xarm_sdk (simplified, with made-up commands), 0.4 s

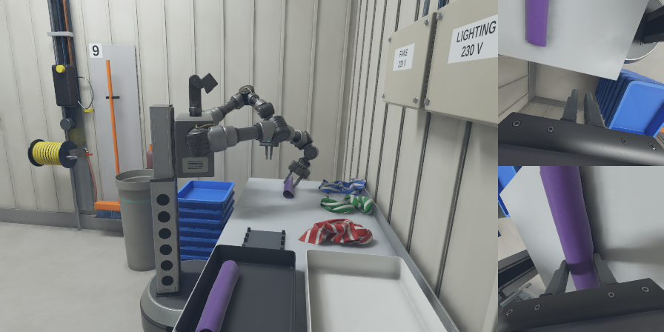R 544 -25 31, -49 15 -86, 82 -25 -51, 44. L 476 204 127, 0 0 -100, -96 29 0, 13. Base. Camera 72 -1623 558, 15 96 -25, 99 -15 1
right.set_servo_cartesian([544.3, -24.9, 31.4, -149.2, 0.0, 73.1])
right.set_gripper_position(344)
left.set_servo_cartesian([475.8, 204.2, 126.8, 179.9, 0.0, -107.1])
left.set_gripper_position(98)
base.move(0.0, 0.0, 0.0)

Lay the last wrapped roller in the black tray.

right.set_servo_cartesian([543.0, -25.6, 37.7, -149.2, 0.0, 73.0])
right.set_gripper_position(297)
left.set_servo_cartesian([475.7, 204.3, 126.7, 179.9, 0.0, -107.1])
